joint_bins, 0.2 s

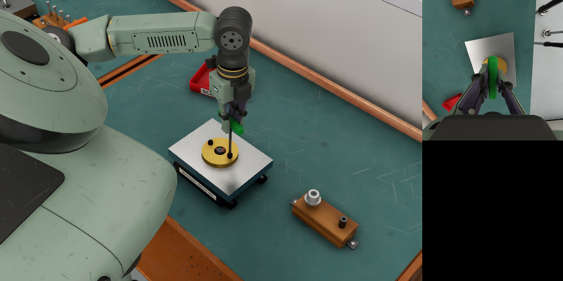R joints -58 114 66 118 57 98 -132, 586 -59 198, -1 0 -100, -90 43 0, 14. Torso joints 575. Base. Camera -151 -450 1006, 60 36 -72, 51 -86 -1

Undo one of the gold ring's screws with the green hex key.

126 133 130 127 125 124 55 0 128 128 128 128
